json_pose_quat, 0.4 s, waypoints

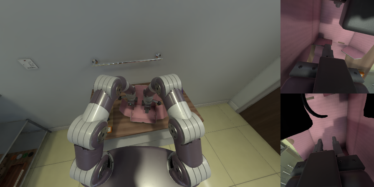R 463 -57 48, 0 0 -100, 100 -9 0, 34. L 498 66 73, 14 -2 -99, -99 9 -15, 0. Base. Head 0 48. Camera 21 0 754, 67 0 -74, 0 -100 0
{"right": {"position": [0.463, -0.057, 0.048], "rotation": [0.001, 0.737, 0.676, 0.003], "gripper": 0.034}, "left": {"position": [0.498, 0.066, 0.073], "rotation": [0.047, -0.672, 0.737, -0.056], "gripper": 0.000}, "base": [0.000, 0.000, 0.000], "head": [0.001, 0.839]}

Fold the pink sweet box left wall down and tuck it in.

{"right": {"position": [0.427, -0.097, 0.108], "rotation": [-0.014, 0.739, 0.674, -0.012]}, "left": {"position": [0.499, 0.066, 0.070], "rotation": [0.047, -0.673, 0.736, -0.055]}}
